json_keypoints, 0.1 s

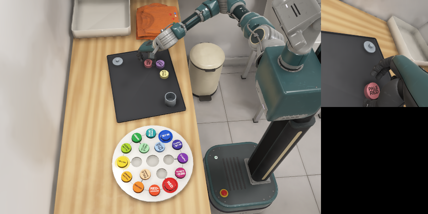R 496 -412 75, 0 0 -100, 79 -62 0, 49, tips 15 15 124, 24 78 125, 6 79 126, -10 40 66, -21 39 59. Base. Camera 532 599 1232, -5 -54 -84, -99 11 -1
{"arm": {"points": [496.2, -412.1, 194.7, 469.1, -391.0, 74.7, 523.2, -433.3, 74.8], "thumb": [14.6, 15.0, 124.5], "index": [24.3, 78.4, 125.4], "middle": [6.3, 78.9, 125.6], "ring": [-9.9, 40.4, 65.8], "little": [-21.4, 38.7, 59.2]}, "base": [0.0, 0.0, 0.000]}

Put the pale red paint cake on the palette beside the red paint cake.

{"arm": {"points": [492.1, -442.8, 183.1, 466.2, -421.5, 62.9, 518.2, -466.4, 63.4], "thumb": [14.6, 14.9, 124.4], "index": [24.3, 78.6, 125.5], "middle": [6.2, 79.1, 125.5], "ring": [-10.0, 40.4, 65.8], "little": [-21.2, 38.6, 58.8]}}
